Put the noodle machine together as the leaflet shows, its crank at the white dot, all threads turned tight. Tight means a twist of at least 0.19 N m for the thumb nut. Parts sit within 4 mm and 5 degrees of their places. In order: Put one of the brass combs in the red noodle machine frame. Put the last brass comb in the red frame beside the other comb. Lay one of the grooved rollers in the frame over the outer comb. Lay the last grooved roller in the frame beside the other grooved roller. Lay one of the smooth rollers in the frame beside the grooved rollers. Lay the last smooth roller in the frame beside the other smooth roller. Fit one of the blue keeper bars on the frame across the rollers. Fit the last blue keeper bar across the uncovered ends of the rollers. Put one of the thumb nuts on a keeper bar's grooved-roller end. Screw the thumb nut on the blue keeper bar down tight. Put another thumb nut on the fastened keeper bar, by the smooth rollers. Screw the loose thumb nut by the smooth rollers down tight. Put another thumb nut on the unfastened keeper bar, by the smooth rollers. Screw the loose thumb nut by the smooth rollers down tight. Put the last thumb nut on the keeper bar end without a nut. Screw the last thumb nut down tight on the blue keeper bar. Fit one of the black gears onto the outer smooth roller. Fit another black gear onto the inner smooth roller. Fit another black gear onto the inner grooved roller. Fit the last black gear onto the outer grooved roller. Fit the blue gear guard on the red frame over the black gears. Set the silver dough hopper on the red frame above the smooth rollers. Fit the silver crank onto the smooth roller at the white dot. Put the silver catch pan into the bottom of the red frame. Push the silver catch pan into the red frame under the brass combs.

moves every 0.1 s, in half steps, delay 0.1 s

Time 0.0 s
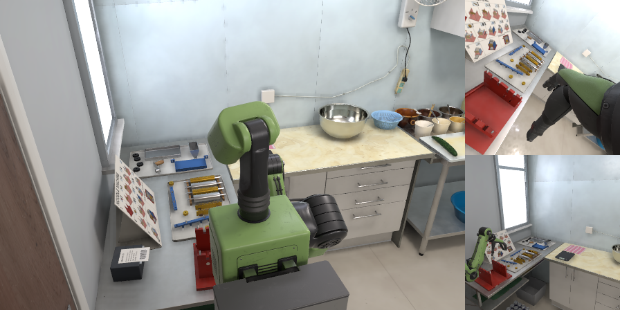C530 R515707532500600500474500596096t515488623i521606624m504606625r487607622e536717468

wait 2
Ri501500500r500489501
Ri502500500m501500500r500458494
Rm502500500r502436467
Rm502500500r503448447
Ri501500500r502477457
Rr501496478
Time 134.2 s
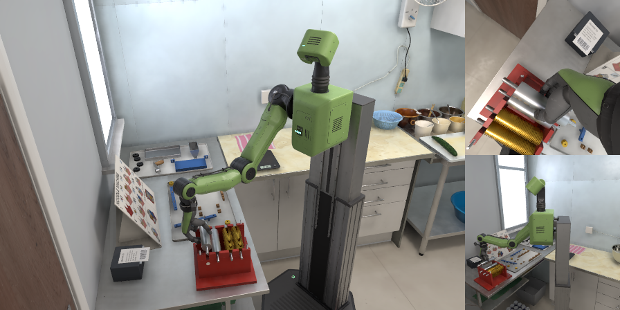C530 R467746526567573511428568485029t515525624i523569625m505569625r490543556e505703575

R500506500500502500500
R500516500501504499500
R500522500
R500522500
R500522500
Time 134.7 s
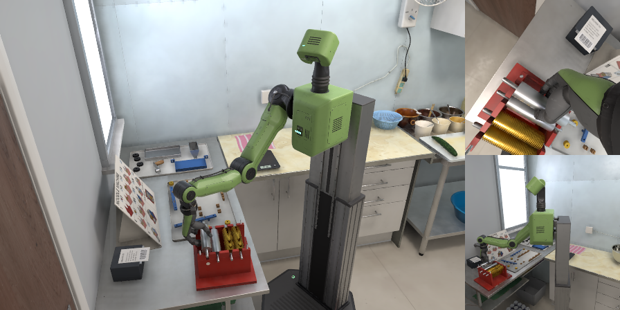C530 R467750525568573511428569487029t515525624i523569625m505569625r490543556e505704575

R500522500
R499524501
R500522503
R500512503
R503510503t501528491m501486495
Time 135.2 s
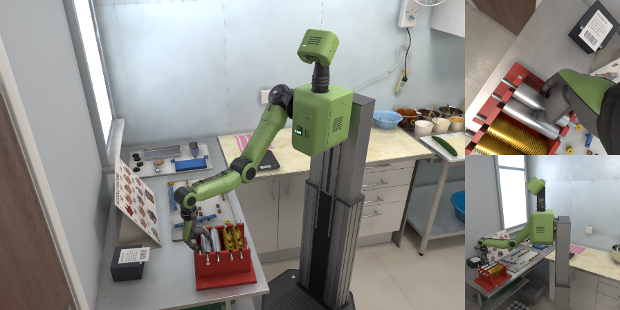C530 R466755525568573511428568487029t515524624i523568625m505568625r490543556e504703575

hold
hold
R501498504
R501486504
R500474503
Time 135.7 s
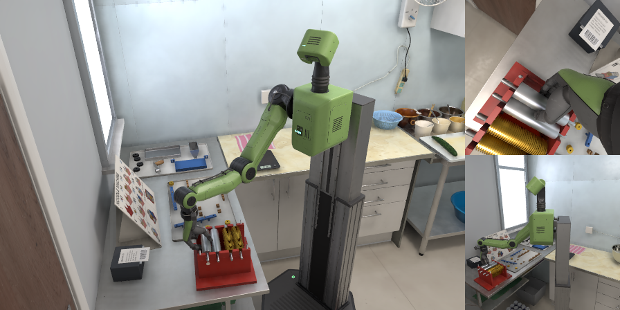C530 R467754525568572511429569488029t514525624i524569625m507569626r490543556e505704575

R499464501
R499464501
R500466500t504527491m498484493
R500468500
R500470500
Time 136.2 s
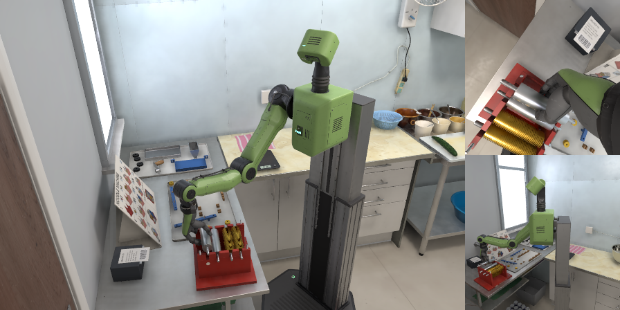C530 R467746525568573511428568487029t514525624i524569625m506569626r490543556e505703575

R500478500
hold
hold
hold
R500504500503500497500
R500510500504502496500
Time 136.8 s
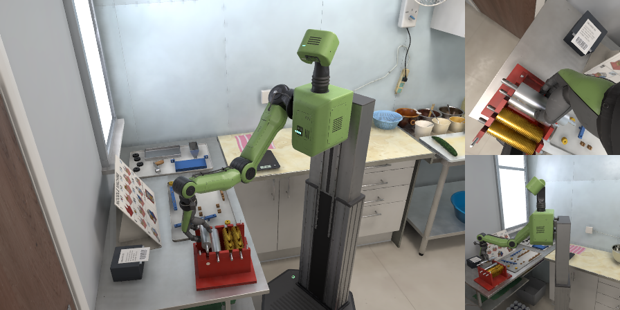C530 R467744525568573511428569487029t514525624i524569625m506569626r490543556e504702574

R500514500504502496500
R500516500503502497500
R500518500
R499518501
R499518501
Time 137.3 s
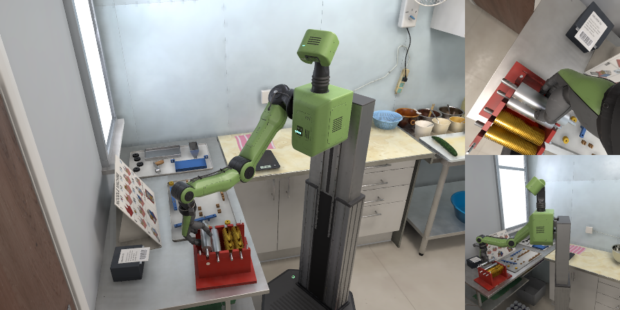C530 R467749525570570512430571490029t514525624i524569625m506569626r490543556e503701574

R500520500
R500520500
R500518500
R499510501
hold
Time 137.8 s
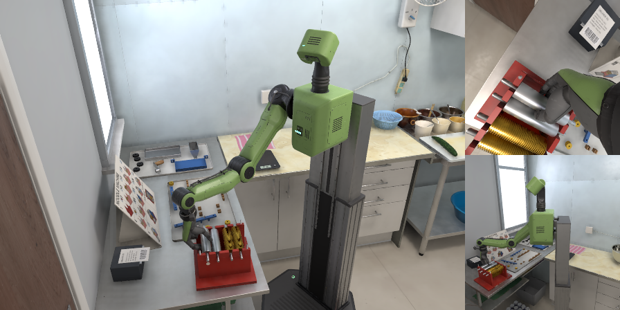C530 R467755525570570512430571491029t514525624i524569625m506569626r490543556e503701574

R501498501t505527491
hold
hold
R500502500t504525492i498486496m500486494
Rt501511498i499494499m500494498
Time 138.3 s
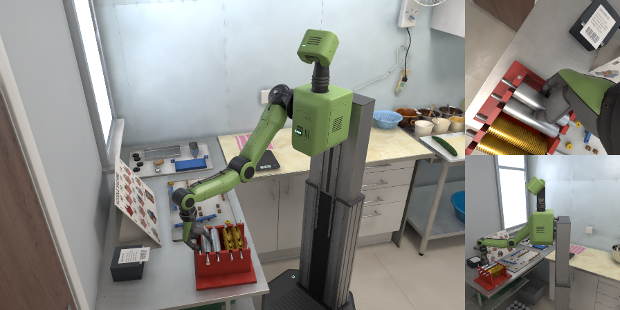C530 R467755525570571512430571490029t515525624i524569625m506569625r490543556e503701574

Rt500499500i500501500m500501500
Rt500498500i500502500m499502500
R500500503t501497500i500502500m500502500
Rt501496500i500501499m500501499
Rt501490500i500507499m500507499r500499503
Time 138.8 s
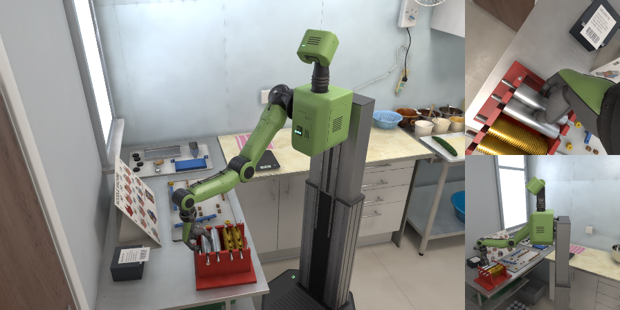C530 R466755525570571512430571490036t515522624i524574626m506574626r490543556e503701574

Rt500490500i500510499m500510499r500498506
Ri500509500r500498508
Rt500497500i500503500m500502500
Ri500499500r500499504
R493492498
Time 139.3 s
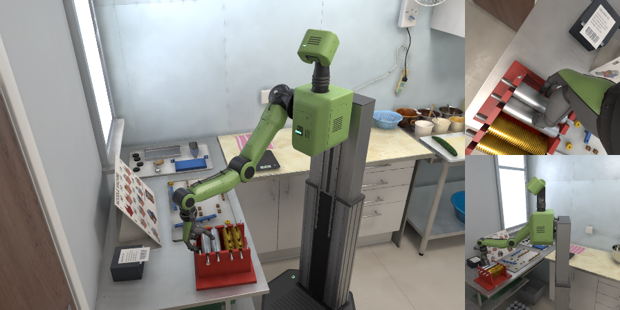C530 R467755525570571512430571490056t515512624i524583625m506583625r490541564e503702574

R483480497501500501500r500500502
R477468496
R480466496
R486466497
R494466500
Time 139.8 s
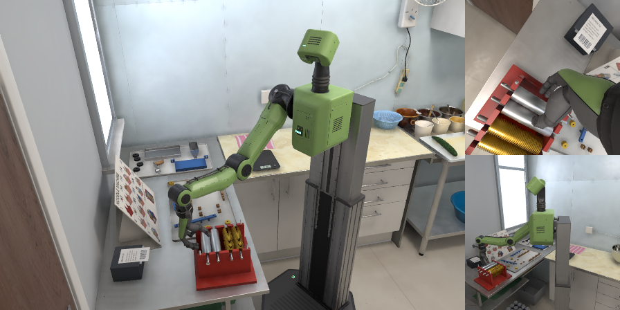C530 R462749525569571513429570491055t515512624i524582625m506582625r490540566e499697572

R500474500
R500488500500500500500
hold
R500500500
Rt500502500i500498500m500498500
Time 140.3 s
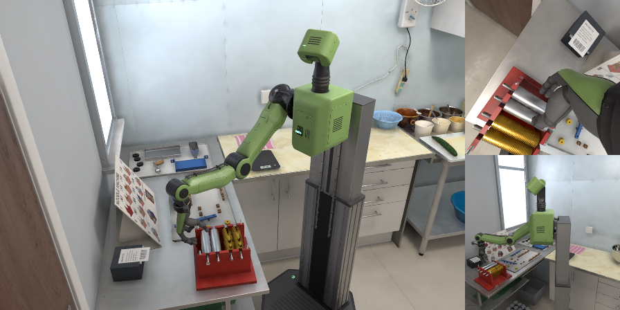C530 R462744525569571513429570491055t515512624i524582625m506582625r490540566e499696572

R488498511501508501500t500510500i500490500m500490500
R469494526503520506500t500512500i500488500m500488500
R450492549507534510500t500511500i500488500m500488500
R434492570509544513500t500509500m500495500
R433500587512552513500t500502500i500496500m500495500
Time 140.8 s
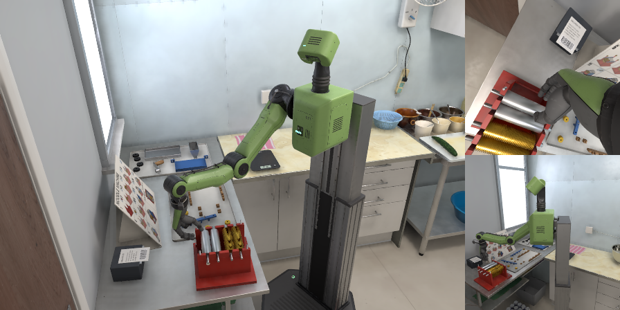C530 R454743532566575503425566507030t515524624i524569625m506569625r490540566e495698579

R441512598515556513500t500503500i500496500
R454526606515556513500t500501500i500499500m500499500
R467536611517554512500t501510498i499496499m500496498r500500498
R479540612518552513500t500501500i500501500m500499500r500499500
R485540613516550515500t500508498i500496499m500495499r500500499
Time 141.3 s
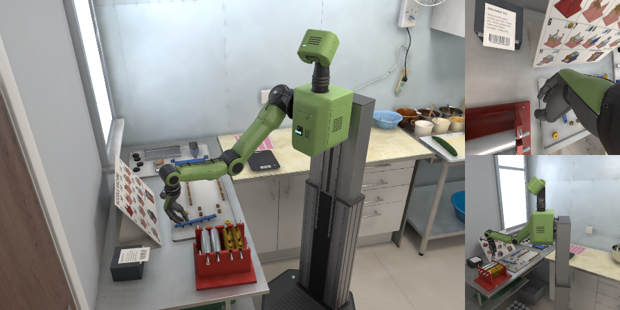C530 R440749558553583482434553553018t516531624i523564625m506564624r490540565e493707597

R492538614518546516500t499498501i500502501m500501501r500500501
R496536616516544518500t499498501i500500501
R502530616518544519500t500496501
R507524616519542520500
R512518618519540523500
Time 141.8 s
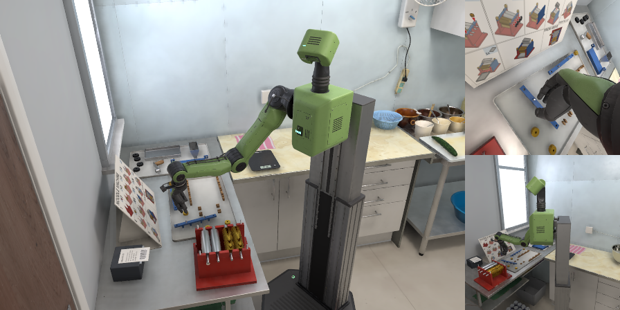C530 R438759588529593479457532584020t515530624i523565626m506564625r490540566e499715619

R516514617519536523500
R520510612519534523500
R519506605519530523500
R518502587515524519500
R515498563512516513500
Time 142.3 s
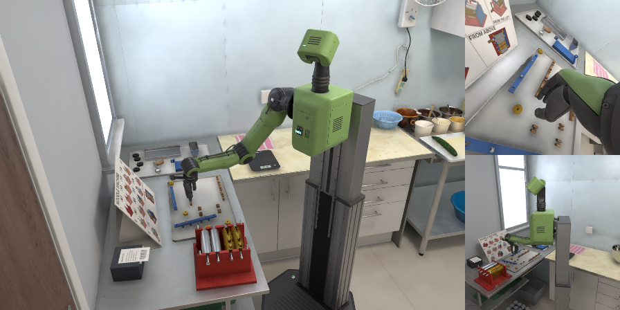C530 R441763618502599490481510598020t515529624i523564626m506565625r490540566e507717642

R509498538507510507500
R504498516503504503500
hold
R500500500
hold
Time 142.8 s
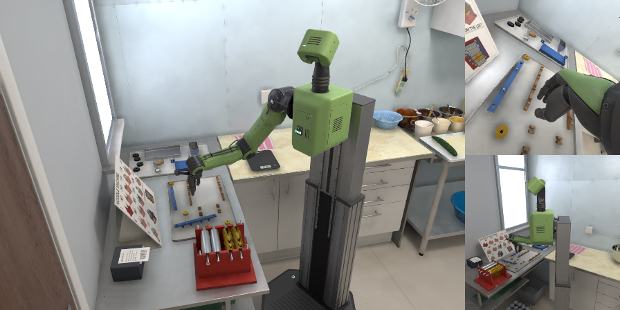C530 R443762625496600495487505599020t515529624i523564626m506565625r490540566e508717646

B499500506
B496500521
B492500540
R503498497 B489499554
R503498497 B488499561
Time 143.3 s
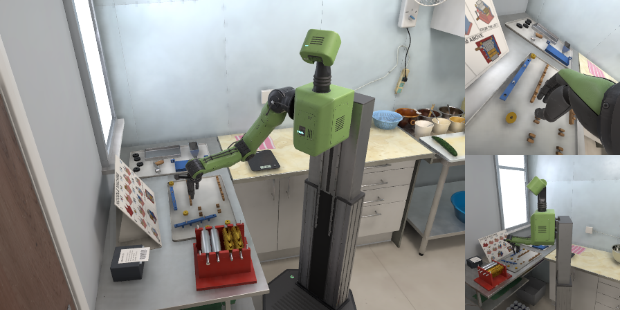C530 R443762612497600494477505597020t515529624i523564626m506565625r490540566e506717639

B488499561
B489499554
B491500542
B495500525
R499500501
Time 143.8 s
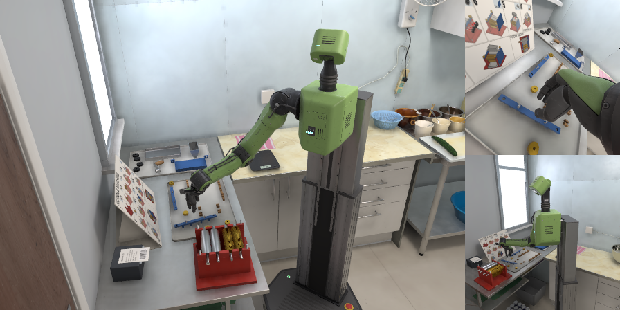C530 R447762590498600494460505591020t515529624i523564626m506565625r490540566e504717627

hold
hold
hold
hold
R504512502500502497500
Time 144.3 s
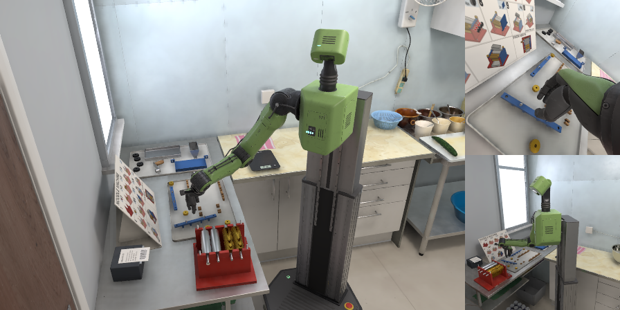C530 R446762590498600494460505591020t515529624i523564626m506565625r490540566e504717627

R508526503502504496500
R508528503502504496500
R506524503502502496500
R504514502500502497500
hold
